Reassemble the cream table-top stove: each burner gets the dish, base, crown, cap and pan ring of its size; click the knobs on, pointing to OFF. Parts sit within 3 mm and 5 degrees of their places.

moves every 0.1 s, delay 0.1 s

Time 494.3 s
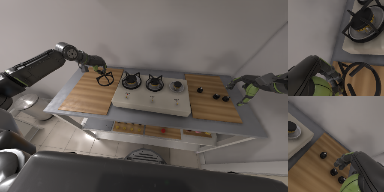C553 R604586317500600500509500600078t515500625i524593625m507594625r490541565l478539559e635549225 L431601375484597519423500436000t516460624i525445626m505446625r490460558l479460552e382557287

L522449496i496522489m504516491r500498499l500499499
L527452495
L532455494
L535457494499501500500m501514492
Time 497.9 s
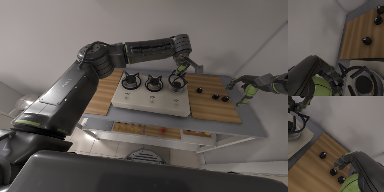C553 R603586317500600500509500600078t515500625i524593625m507594625r490541565l478539559e635549225 L549592361485597520420500440000t514461624i524446626m503446625r490457556l478458550e461546320

Lt509464481i495521489
L498498498
L497498498
hold
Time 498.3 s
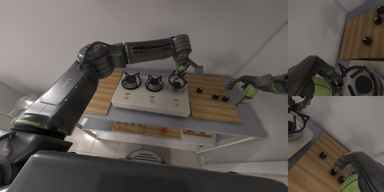C553 R603587317500600500509500600078t515500625i524593625m507594625r490541565l478539559e635549225 L549592361485597520420500440000t514461624i523446626m503447625r490457556l478458550e461546320

hold
hold
L500508496495501495500
L500519494491502491500
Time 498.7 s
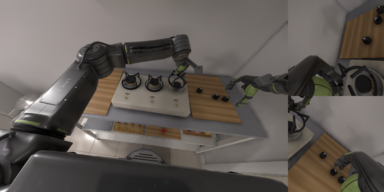C553 R604586317500600500509500600078t515500625i524593625m507594625r490541565l478539559e635549225 L548592361485597520420500440000t514461624i523446626m503447625r490457556l478458550e461546320

L499520496493502493500
L499514498497501497500
L499510498
L499508499
